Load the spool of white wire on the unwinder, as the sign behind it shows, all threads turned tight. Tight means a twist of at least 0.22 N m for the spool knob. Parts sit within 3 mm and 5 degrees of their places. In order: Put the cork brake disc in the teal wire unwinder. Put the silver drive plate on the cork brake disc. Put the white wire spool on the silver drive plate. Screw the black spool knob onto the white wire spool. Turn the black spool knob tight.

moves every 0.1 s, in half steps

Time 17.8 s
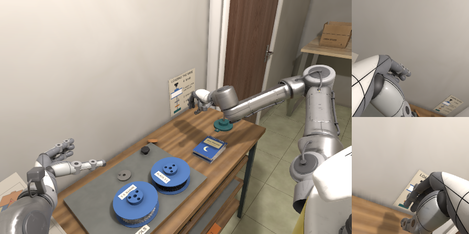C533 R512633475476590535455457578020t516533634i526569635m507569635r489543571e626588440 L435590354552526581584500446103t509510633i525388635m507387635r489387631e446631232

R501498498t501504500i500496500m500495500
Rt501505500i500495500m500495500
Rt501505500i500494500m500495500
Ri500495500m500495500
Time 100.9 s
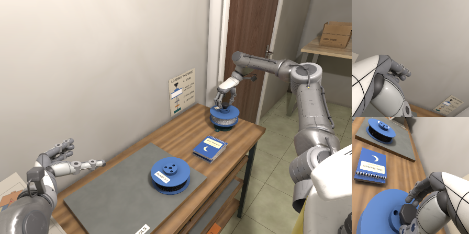C533 R557648510499600501406500465043t514521634i526580635m507580635r489543571e615586444 L435590354552526581584500446103t509510633i525388635m507387635r489387631e446631232

R501498496498490499500t500502500i499500500m500500499
Rt500509498i499499499m500499499r500501498
Rt501518495i499496498m500495497r500500497
R499498496500504500500t501521494i499492498m500491497r500500497
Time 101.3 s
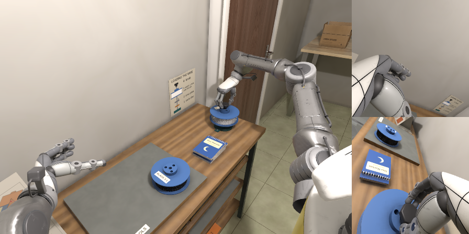C533 R557648510499600500408499461039t514523634i525577635m507578635r489544570e612586444 L435590354552526581584500446103t509510633i525388635m507387635r489387631e446631232

R499498496501522498500t501520495r500500497
R499496496501544498500t502522495i499491499m499489498r500500497
R501498496500566500500t501522495r500500497
R501498496500582500500t501522495r500500497
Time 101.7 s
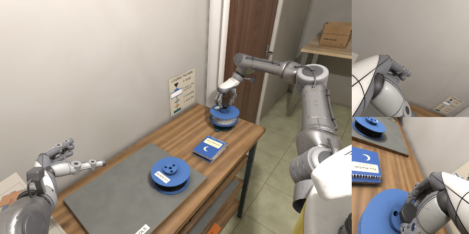C533 R557648510501600500402501482037t514524634i525576635m507577635r490544566e624588441 L435590354552526581584500446103t509510633i525388635m507387635r489387631e446631232

R501498498500586500500t501522495i499491498m500490497r500501497
R501500498502582501500t501522495r500501497
R501498498502580501500t501522495
R501498498502578501500t501522494r500501498
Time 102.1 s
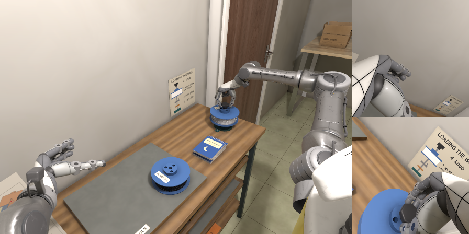C533 R557648510501600499409501541036t514524634i525576635m507577635r489545562e638592435 L435590354552526581584500446103t509510633i525388635m507387635r489387631e446631232

R501498498502576501500t501522494
R501498498502578501500t501522494r499502499
R501498498502586501500t501522494
R501498498502594501500t501522495
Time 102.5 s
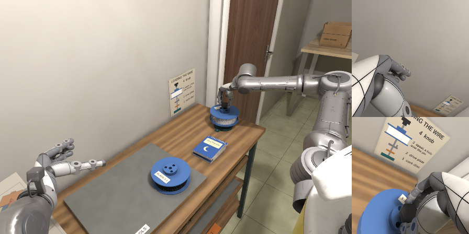C533 R557648510501600500454501589036t514524634i525576635m507577635r489547560e640591433 L435590354552526581584500446103t509510633i525388635m507387635r489387631e446631232

R502498499502600501500t501521495
R502498499500606500500t501521495
R502498499500608500500t501522495
R504498499501608498500t501522495
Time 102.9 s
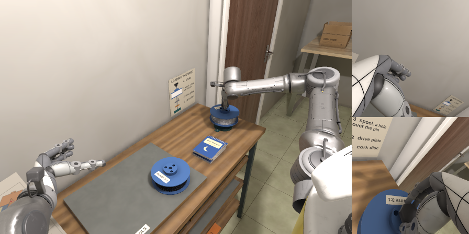C533 R557648510499600500519500598037t514524634i525576635m507577635r489547560e628589440 L435590354552526581584500446103t509510633i525388635m507387635r489387631e446631232

R504498499499606498500t501522494e394488536
R505498497499608498500t501522494
R505498497501608498500t501522494
R505498495501606498500t501522494
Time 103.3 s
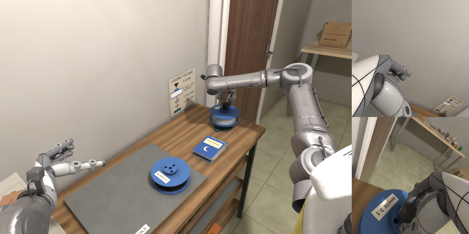C533 R557648511500600500589500546037t514523634i525575635m507576635r489547560e607587446 L434590354552526581584500446103t509510633i525388635m507387635r489387631e446631232

R505498495498606499500t501523494
R505500495498602499500t500517496i499493498m500493498e391502508
R504498493501584498500t500506499i500498500m500498500
R502496494501556498500t500501500i500501500m500501500
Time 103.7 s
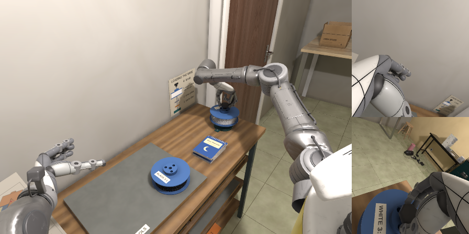C533 R558648511500600500597500475037t514522634i526575635m507576635r489547560e588587448 L435590354552526581584500446103t509510633i525388635m507387635r489387631e446631232

R502498494500510500500t500501500i500501500m500501500e475498499
R501498496500464500500t500501500i500502500m500502500
R503496497500428500500t500500499
R502498499500404500500t500498500i500503500m500503500
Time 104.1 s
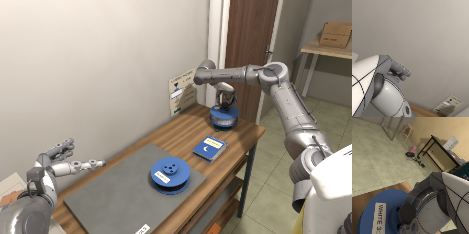C533 R558648510501600499600499492041t514520634i526577635m507578635r489547560e591586447 L435590354552526581584500446103t509510633i525388635m507387635r489387631e446631232

R501498498501392502500t499495499i500506500m500506500r500499503
R499498498501390502500t499496500i500506500r501497506
R499496498499390502500t500498500r501497507
R499496498500392500500i500502500r500498507
